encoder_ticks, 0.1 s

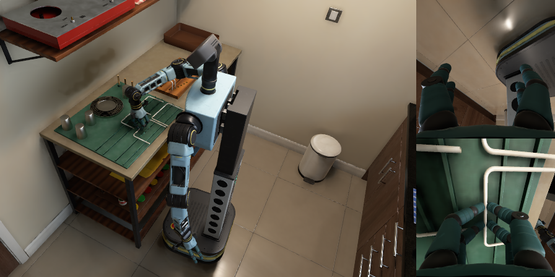R joints 69 25 -88 88 -100 86 70, 433 -67 871, -17 1 -99, -98 14 17, 1, tips 18 -8 131, 19 9 131, -19 8 131, -19 -8 130. L joints -12 33 -76 43 -122 17 -21, -63 328 480, -31 -5 -95, 70 -68 -19, 112, tips 19 66 131, 19 -66 131, -19 -66 131, -19 66 131. Torso joints 746. Base. Camera -236 1053 2128, 17 -68 -72, -94 -33 10
2829,2336,1044,3047,910,3022,2849,1,18,-8,131,19,9,131,-19,8,131,-19,-8,130,1909,2418,1183,2532,660,2236,1804,112,19,66,131,19,-66,131,-19,-66,131,-19,66,131,746,0,0,2048

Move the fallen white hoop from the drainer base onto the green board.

2827,2335,1042,3044,908,3020,2847,0,18,2,126,19,-8,122,-19,-8,122,-19,9,122,1909,2418,1183,2532,660,2236,1804,112,19,66,131,19,-66,131,-19,-66,131,-19,66,131,746,0,0,2048
